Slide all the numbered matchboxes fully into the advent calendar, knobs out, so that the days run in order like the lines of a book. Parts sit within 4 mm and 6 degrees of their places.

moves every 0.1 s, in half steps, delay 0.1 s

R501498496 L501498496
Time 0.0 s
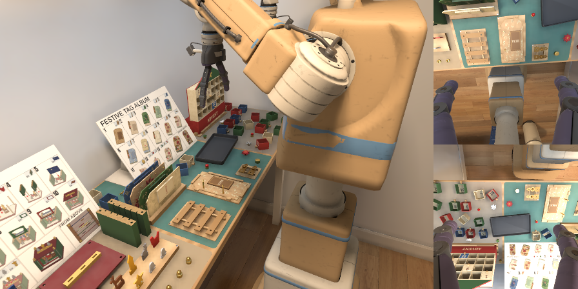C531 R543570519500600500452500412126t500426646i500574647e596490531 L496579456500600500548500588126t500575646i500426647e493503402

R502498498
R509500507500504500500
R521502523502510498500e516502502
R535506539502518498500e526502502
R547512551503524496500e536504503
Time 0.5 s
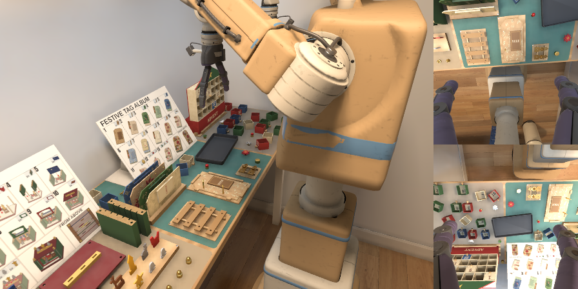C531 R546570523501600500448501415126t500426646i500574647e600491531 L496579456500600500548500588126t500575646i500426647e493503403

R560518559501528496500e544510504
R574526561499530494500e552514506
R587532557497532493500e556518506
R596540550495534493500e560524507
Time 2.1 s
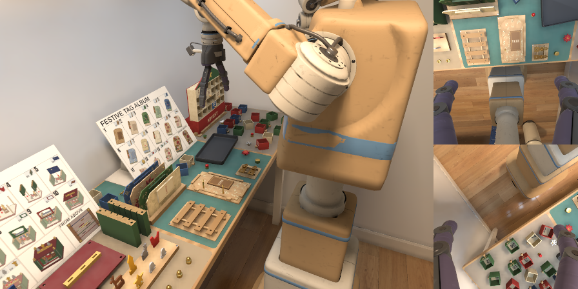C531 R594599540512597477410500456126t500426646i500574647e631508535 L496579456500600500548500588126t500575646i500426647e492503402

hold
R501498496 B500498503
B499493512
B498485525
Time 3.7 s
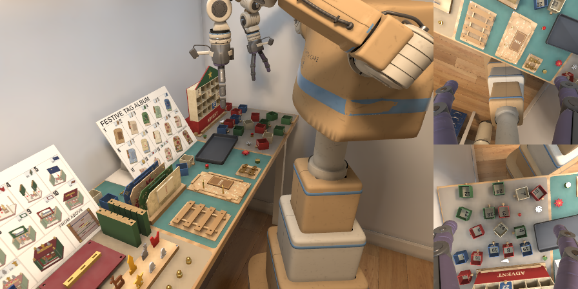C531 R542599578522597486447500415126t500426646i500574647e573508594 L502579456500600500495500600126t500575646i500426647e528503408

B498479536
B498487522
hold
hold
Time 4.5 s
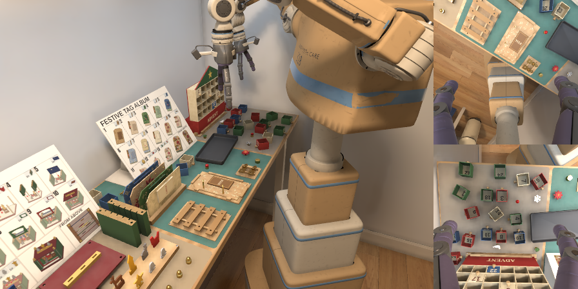C531 R531599581523597488455500411126t500426646i500574647e564508599 L503579455500600500486500599126t500575646i500426647e532503410

hold
hold
R518522499505500507500t500507500i500493500e514494500
R536548501508500515500t500512500i500488500e534496501
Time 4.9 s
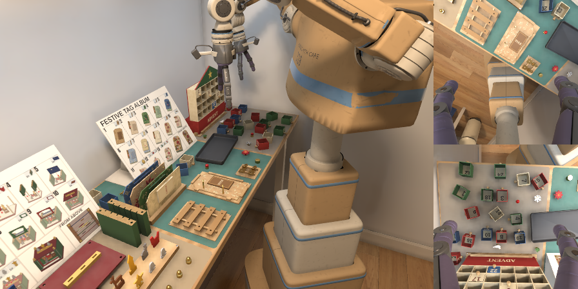C531 R532599581523597489455500411126t500426646i500574647e565508599 L503579455500600500486500599126t500575646i500426647e532503410

R550570501511500522500t500511500i500489500e549504507
R557582500514502526500t500509499i500490499e547512509
R561586499514502528500t500507500i500489500
R559586499514502530500t500506500i500489500
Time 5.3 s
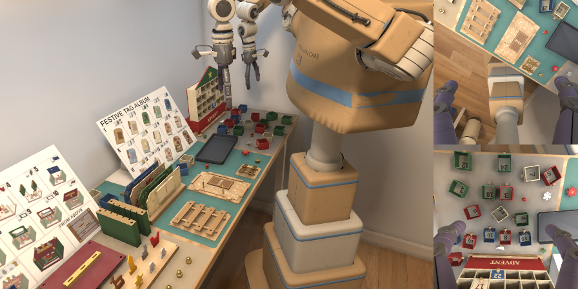C531 R541616582507600497454500411103t500440646i500559647e574509600 L503579455500600500486500599126t500575646i500426647e532503410

R559588497514500530500t500506500i500488500
R559586497514500528500t500506500i500489500e520546515
R555576500515502524500t500507500i500489500e510550518
R548564503513502522500t500507500i500488500e506560517
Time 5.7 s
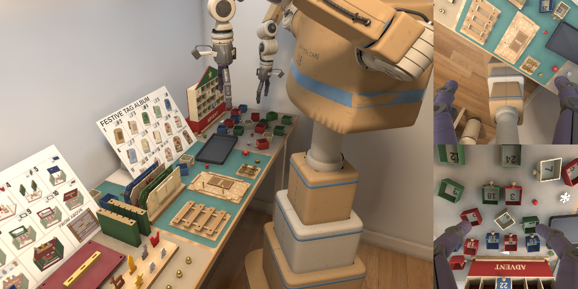C531 R552635582487599506454499411082t500447646i500546647e578518604 L503579455500600500486500599126t500575646i500426647e532503410

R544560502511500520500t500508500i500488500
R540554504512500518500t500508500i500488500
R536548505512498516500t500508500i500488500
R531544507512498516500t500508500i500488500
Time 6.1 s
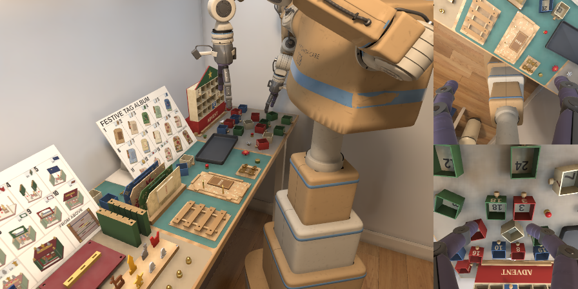C531 R560647583475596513452500412059t500457646i500532647e573536607 L503579455500600500486500599126t500575646i500426647e532503410

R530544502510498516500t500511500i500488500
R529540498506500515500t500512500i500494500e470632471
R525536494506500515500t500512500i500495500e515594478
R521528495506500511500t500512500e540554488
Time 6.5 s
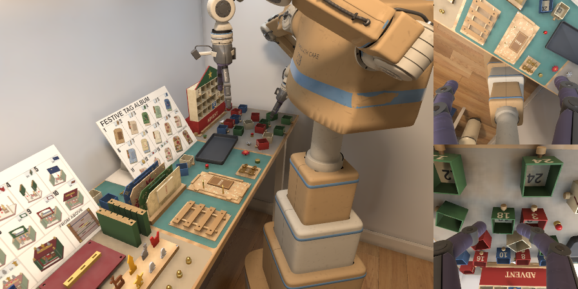C531 R566657584465592518453499412033t500471646i500521647e565562603 L503579455500600500486500599126t500575646i500426647e532503410

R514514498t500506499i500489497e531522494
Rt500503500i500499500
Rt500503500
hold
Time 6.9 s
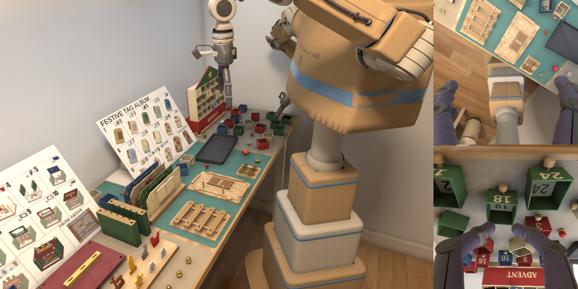C531 R568659584463591520453500412021t500478646i500515646e569565602 L503579455500600500486500599126t500575646i500426647e532503410

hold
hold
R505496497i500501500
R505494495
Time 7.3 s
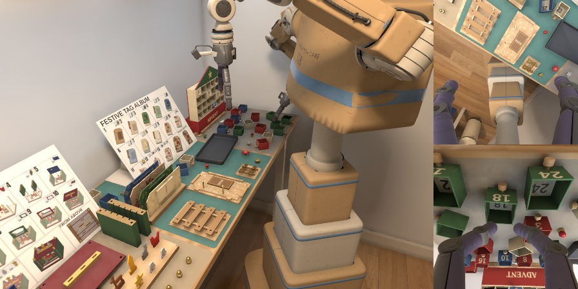C531 R567659584463591520453500412021t500481646i500518647e569565602 L503579455500600500486500599126t500575646i500426647e532503410

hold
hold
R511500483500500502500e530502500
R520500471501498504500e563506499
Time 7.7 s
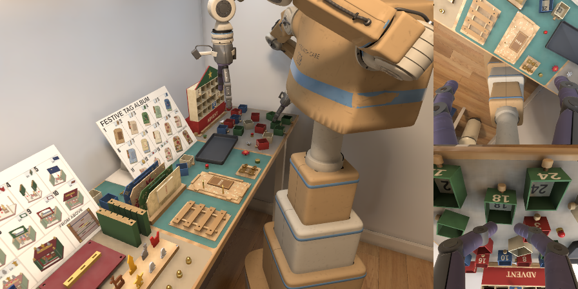C531 R568659582463591520453500412022t500481646i500519647e572565602 L503579455500600500486500599126t500575646i500426647e532503410

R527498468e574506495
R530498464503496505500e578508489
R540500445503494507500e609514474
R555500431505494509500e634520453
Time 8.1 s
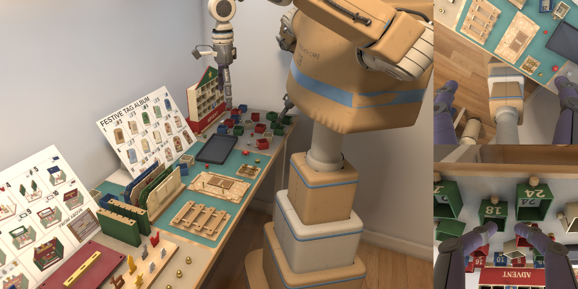C531 R573659576460590520455500411022t500481646i500519647e590568599 L503579455500600500486500599126t500575646i500426647e532503410

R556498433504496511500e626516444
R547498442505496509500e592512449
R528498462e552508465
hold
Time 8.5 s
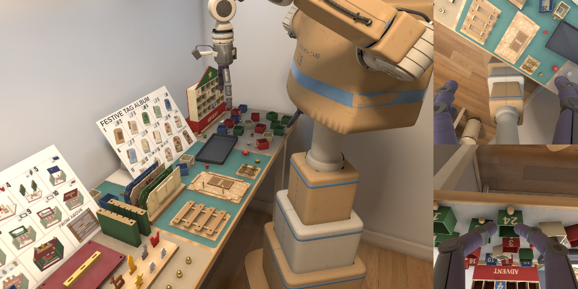C531 R583659563455587521458500409022t500481646i500519647e610570589 L503579455500600500486500599126t500575646i500426647e532503410

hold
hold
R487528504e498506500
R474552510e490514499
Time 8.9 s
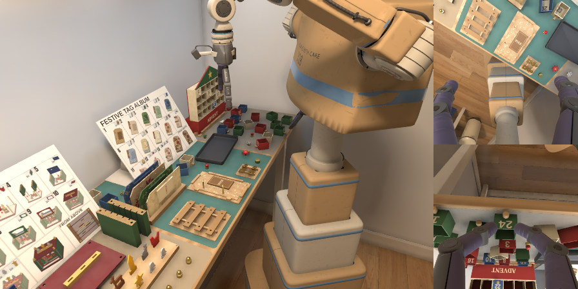C531 R583660562455587521458500409022t500481646i500519647e610571589 L503579455500600500486500599126t500575646i500426647e532503410

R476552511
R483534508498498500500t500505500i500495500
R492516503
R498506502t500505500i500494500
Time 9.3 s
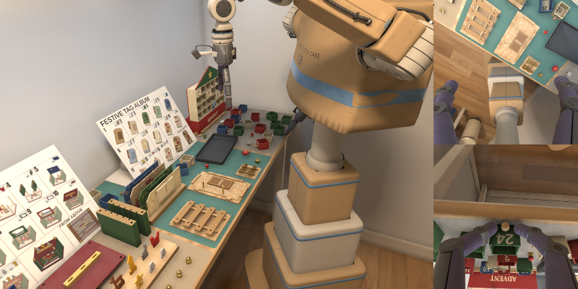C531 R578670565454586521459500409018t500483646i500517647e608574588 L503579455500600500486500599126t500575646i500426647e532503410

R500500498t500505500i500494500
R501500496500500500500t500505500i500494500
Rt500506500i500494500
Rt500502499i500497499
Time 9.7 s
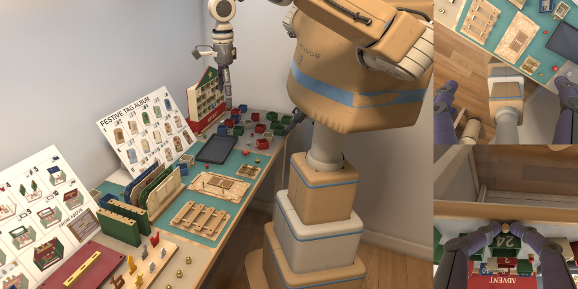C531 R578670565454586521458500409009t500487647i500512648e608574588 L503579455500600500486500599126t500575646i500426647e532503410

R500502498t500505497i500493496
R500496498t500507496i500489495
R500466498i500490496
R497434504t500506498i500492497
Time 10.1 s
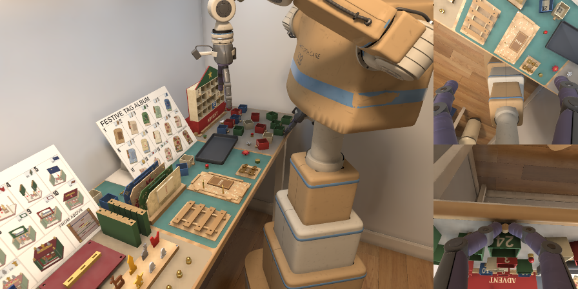C531 R578668565454587521458500409007t500487646i500511646e608573589 L503579455500600500486500599126t500575646i500426647e532503410

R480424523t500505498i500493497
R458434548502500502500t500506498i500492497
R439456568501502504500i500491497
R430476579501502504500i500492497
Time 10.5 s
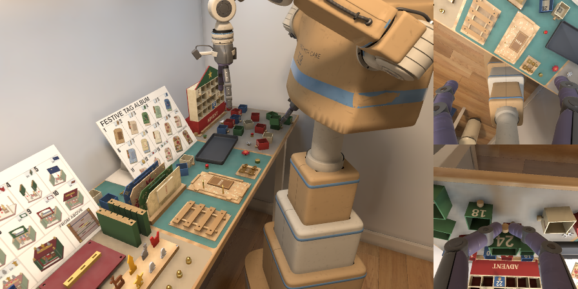C531 R570655574454586521458500409007t500487646i500511647e598562599 L503579455500600500486500599126t500575646i500426647e532503410

R427486582501500504500t500503499i500495498e391452543
R427488582501500504500e384452531
R427486582503502505500e390448522
R429486583
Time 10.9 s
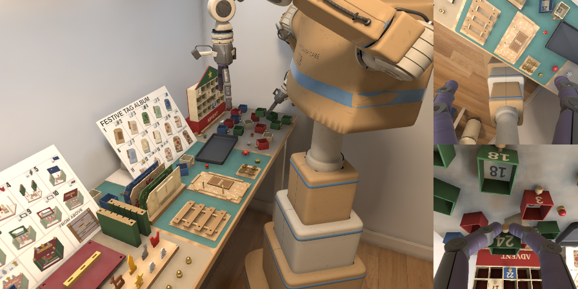C531 R554653591452585522458499409008t500487646i500511647e575552606 L503579455500600500486500599126t500575646i500426647e532503410

R429486583502502502500
R429488583502502502500t500504498i500494497
R429488583502502502500t500505498i500493497
R425486582502502502500t500506498i500492497
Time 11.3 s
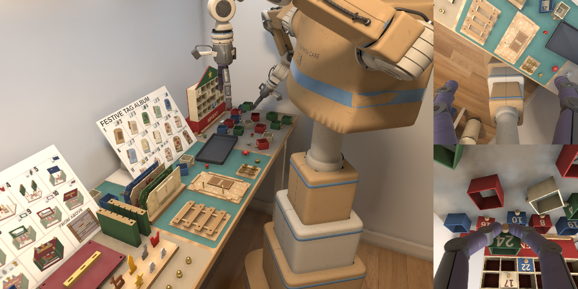C531 R538651609450583524457499410007t500487646i500511646e561541606 L503579455500600500486500599126t500575646i500426647e532503410

R420488575i500491497
R419490567i500490496
R430492548t500506498
R449492529
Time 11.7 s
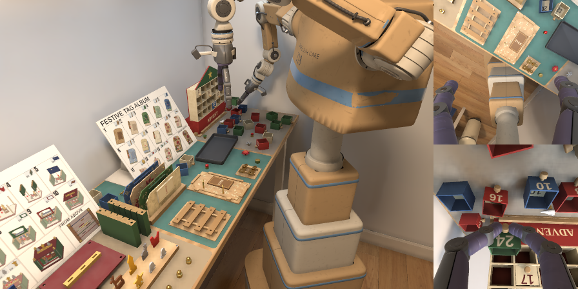C531 R522650623450583524456499410007t500487646i500511646e556536605 L503579455500600500486500599126t500575646i500426647e532503410

R472494512
Ri500492497
R502496498t500503498i500495498
Rt500503499
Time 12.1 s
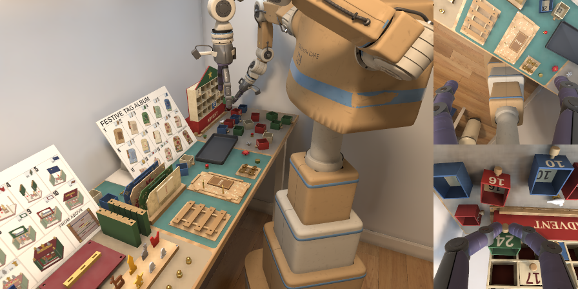C531 R518650625450583524456500410007t500487646i500511646e555535604 L503579455500600500486500599126t500575646i500426647e532503410

hold
R496496501502502502500i500495498
R489494504503502505500
R489494504
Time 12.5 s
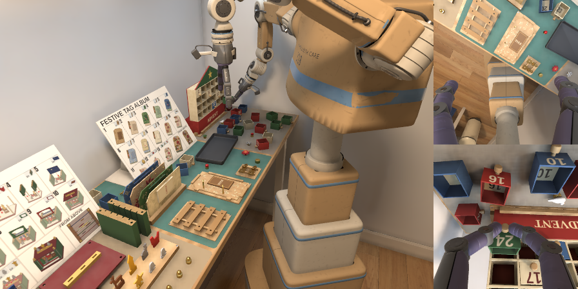C531 R517650626449582526455500411008t500487646i500511646e555536604 L503579455500600500486500599126t500575646i500426647e532503410

R492496503502500502500
R490496502
R487496504
R491494505
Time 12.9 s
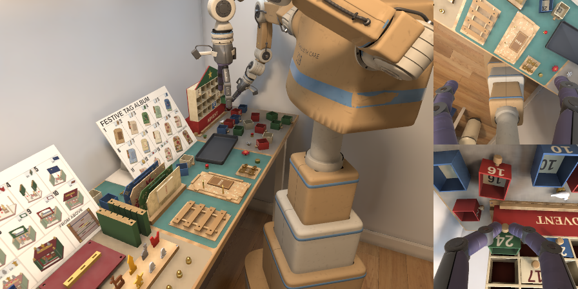C531 R514650627448581526455500411008t500487646i500511646e556536605 L503579455500600500486500599126t500575646i500426647e532503410

hold
R502496498
hold
R500496500
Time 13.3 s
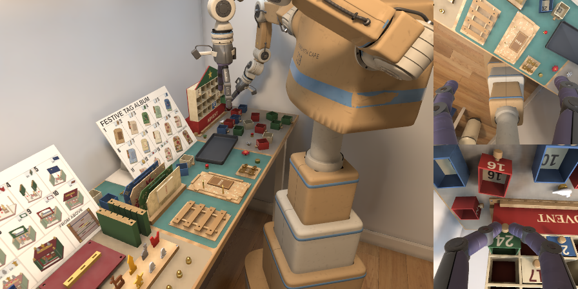C531 R513650627448582526455500411008t500487646i500511646e556536605 L503579455500600500486500599126t500575646i500426647e532503410

R485496508
R467496515
R463496517
R467494515t500503499i500497499
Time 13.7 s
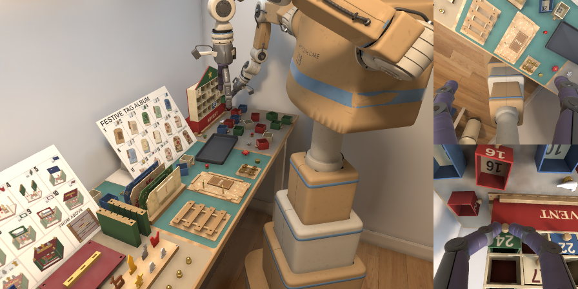C531 R508650630448581526455500410008t500487646i500511646e556537605 L503579455500600500486500599126t500575646i500426647e532503410

R480494509t500501500i500499500
R489496504t500499500i500501500
Rt500497500i500503500
R507496495t500495500i500505500
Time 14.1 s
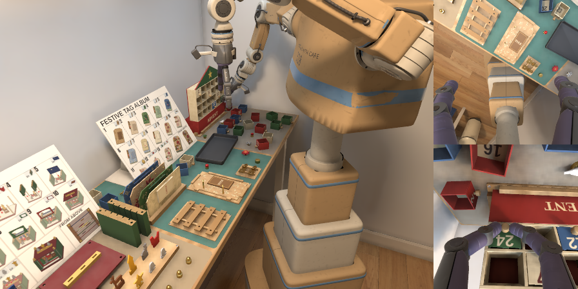C531 R504650632448581526455500411011t500486646i500513647e557539605 L503579455500600500486500599126t500575646i500426647e532503410

R533496483t500494500i500507500
R559498468t500496500
R580498453498500498500i500503500
R589502442498502498500
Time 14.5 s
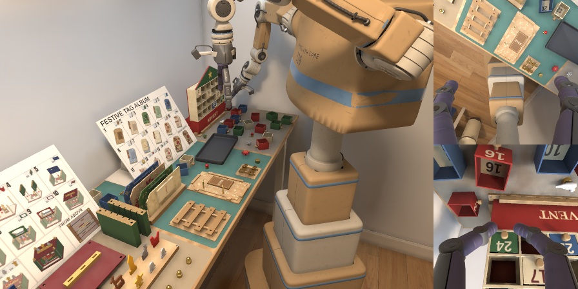C531 R515650626449582526455500411022t500480646i500519647e556536605 L503579455500600500486500599126t500575646i500426647e532503410

R590506438499502496500
R592510435497502495500
R589510434497504495500
R591510433497504495500
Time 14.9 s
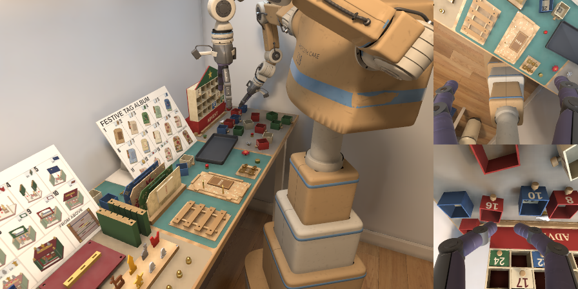C531 R533652613453584525453500412022t500480646i500519647e558538605 L503579455500600500486500599126t500575646i500426647e532503410

R591510433495502495500
R589510434495502495500
R589510434497502495500
R587510434497502495500
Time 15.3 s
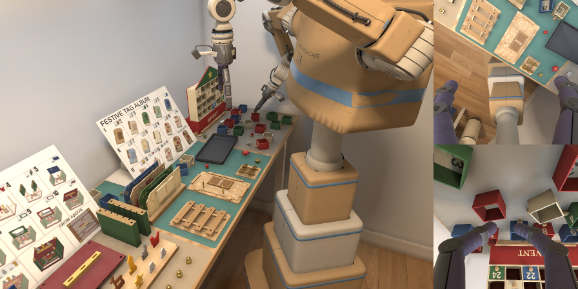C531 R551655600457587524451500413022t500480646i500519647e567547606 L503579455500600500486500599126t500575646i500426647e532503410

R591512433497504495500
R589510432497504495500
R591510433497502495500
R586510436497502495500
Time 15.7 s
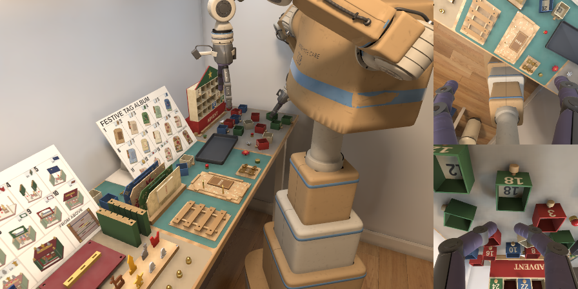C531 R569657586461589522450499414022t500480646i500519647e582557604 L503579455500600500486500599126t500575646i500426647e532503410

R573508446499502496500
R551504459498502498500
R530502476
hold
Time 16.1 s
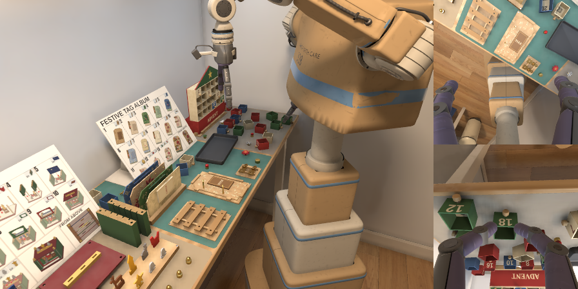C531 R581659578463590522448499414022t500480646i500519647e593563600 L503579455500600500486500599126t500575646i500426647e532503410

hold
hold
hold
hold
R491524505500500498500
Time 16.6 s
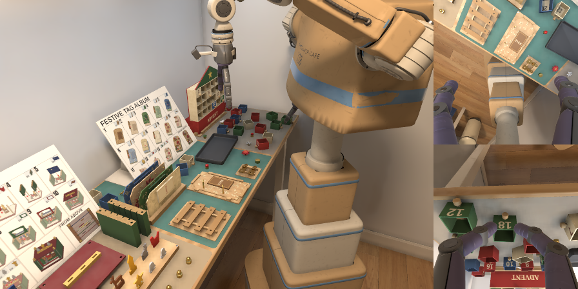C531 R581659578463590521448499414022t500480646i500519647e593563600 L503579455500600500486500599126t500575646i500426647e532503410

R482550512
R480552513502500498500
R486534510t500506500i500494500
R493518503
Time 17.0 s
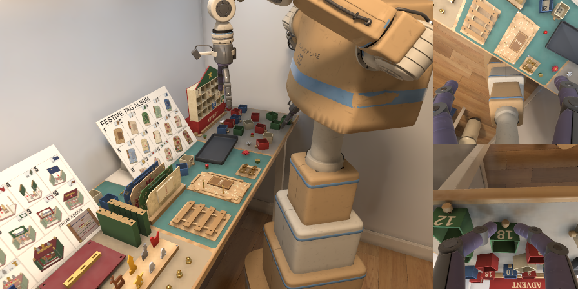C531 R577668580464590522448500414022t500480646i500519647e591567599 L503579455500600500486500599126t500575646i500426647e532503410

R498506500t500506500i500494500
Rt500506500i500494500
Rt500506500i500494500
Rt500501500i500497500
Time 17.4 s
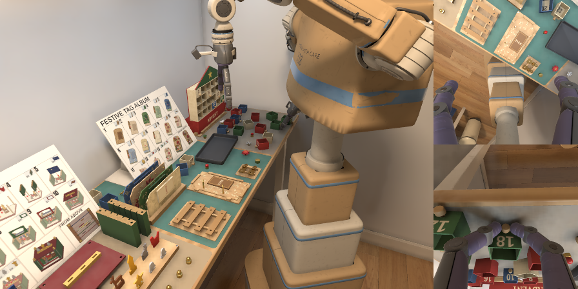C531 R577670580464591522448501414009t500487647i500513647e591567599 L503579455500600500486500599126t500575646i500426647e532503410

Rt500504498i500494497
Rt500507496i500489495
R502494498
R502468498t500508497i500489496
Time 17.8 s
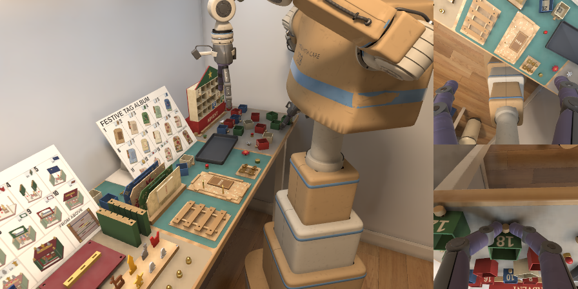C531 R577670580464591522448501414007t500488646i500511647e591567599 L503579455500600500486500599126t500575646i500426647e532503410

R500438502t500506498i500492497
R484422514t500505498i500493497
R463422529502498502500i500492497
R443440546501496504500t500506498i500491497
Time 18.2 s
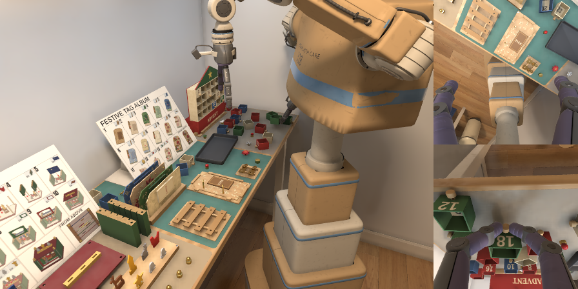C531 R574658583465591522448501414007t500488646i500512647e584557604 L503579455500600500486500599126t500575646i500426647e532503410

R429460556501496504500t500507497i500490496
R422468563501496504500t500506498i500491497
R422470563501496504500t500504499i500494498
R424470564503496505500
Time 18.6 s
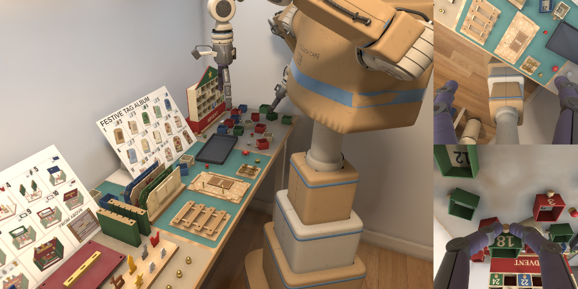C531 R559650595462590522451500413007t500488646i500512647e565544606 L503579456500600500486500599126t500575646i500426647e532503410

R424468564503496505500
R424468564501496504500
R424470564501496504500e446444480
R422472563504496503500e459448480
